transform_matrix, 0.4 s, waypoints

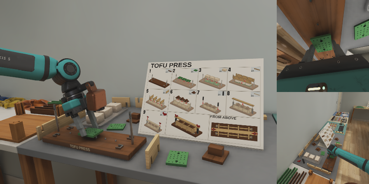R 541 -176 904, 7 -33 -94, 98 21 0, 57. Base. Camera 126 -773 1185, 75 63 -22, 63 -77 -7
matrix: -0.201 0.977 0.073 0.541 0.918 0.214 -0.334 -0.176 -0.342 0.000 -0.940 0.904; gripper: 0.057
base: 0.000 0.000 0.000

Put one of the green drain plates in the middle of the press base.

matrix: -0.202 0.977 0.073 0.543 0.918 0.214 -0.334 -0.175 -0.342 0.000 -0.940 0.892; gripper: 0.047
